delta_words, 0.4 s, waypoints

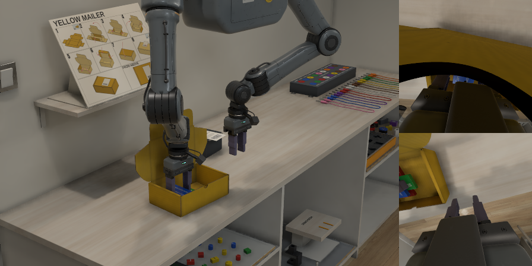R 127 831 2044, 0 100 0, 69 0 72, 35. L -74 922 1908, 0 100 0, 69 0 73, 64. Base. Camera 969, 0 35 94, 100 1 0

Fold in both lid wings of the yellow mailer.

R right 0 L up 13 tipaway 0 open 1
